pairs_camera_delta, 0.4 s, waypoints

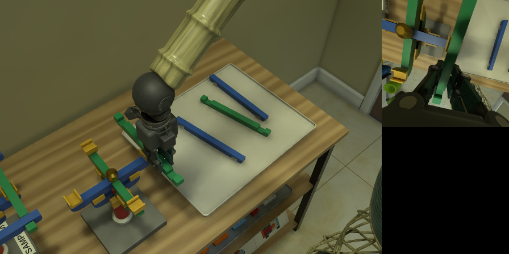R -75 77 1052, 0 63 77, 78 -49 40, 19. Base. Camera 1147, 0 -63 -78

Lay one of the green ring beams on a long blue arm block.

position x=+1 y=+6 z=+7 rotation rx=+0.0 ry=+0.1 rz=-0.1 grip=-10 | base forward=+0 left=+0 turn_left=+0.0
